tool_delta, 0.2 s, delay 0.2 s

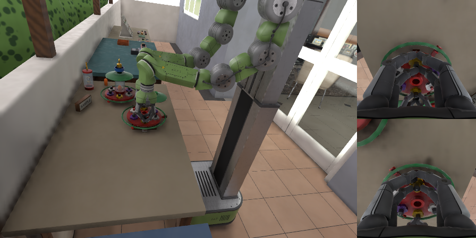R -120 536 946, 0 100 0, 99 0 17, 0, tips 19 -6 145, 18 7 146, -18 14 146, -18 -14 146. L -91 525 791, -1 100 1, -98 -1 -17, 0, tips 18 6 146, 18 -7 146, -18 -1 142, -18 10 147. Base. Camera 611, 7 54 84, 99 -13 0

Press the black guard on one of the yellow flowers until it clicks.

R501500489499501500500t499507497i500489495m500485494r500513495 L500501497501501500500t500498499i500503498m500498502r500493497
